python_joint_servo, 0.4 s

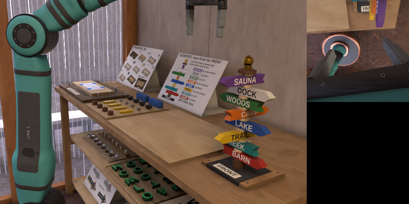R joints 42 -2 71 1 111 136, 448 -350 1249, 1 1 -100, 3 -100 -1, 100. Camera -241 -982 1288, 61 75 -26, 78 -62 1
arm.servo_j([0.741, -0.038, 1.241, 0.013, 1.932, 2.380])
arm.gripper.move(0.100)

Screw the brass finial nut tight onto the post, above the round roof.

finish()
